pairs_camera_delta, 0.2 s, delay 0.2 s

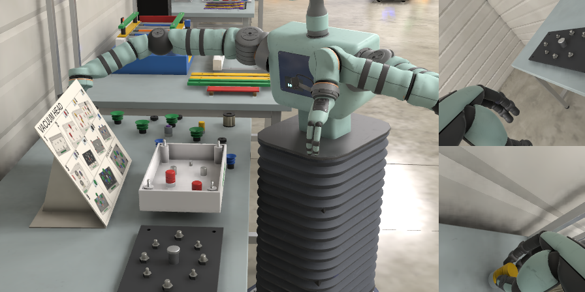R -520 -82 2140, 0 93 37, -63 -29 73, 12, tips 14 29 103, 17 55 105, 1 53 104. L 221 2 1439, 0 93 37, 24 -36 90, 35, tips 13 -15 104, 20 -63 105, 5 -63 105. Base. Camera 750, 0 -93 -37

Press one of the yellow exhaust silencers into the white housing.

R: position x=+13 y=-52 z=-36 rotation rx=+0.0 ry=-2.9 rz=-1.2 grip=-12 thumb thumb_x=+0 thumb_y=+20 thumb_z=-8 index index_x=+1 index_y=-12 index_z=-4 middle middle_x=+4 middle_y=-8 middle_z=-3 | L: position x=+0 y=+0 z=+0 rotation rx=+0.0 ry=+0.0 rz=+0.1 grip=+1 thumb thumb_x=+0 thumb_y=+0 thumb_z=+0 middle middle_x=+0 middle_y=-1 middle_z=-1 | base forward=+0 left=+0 turn_left=+0.0
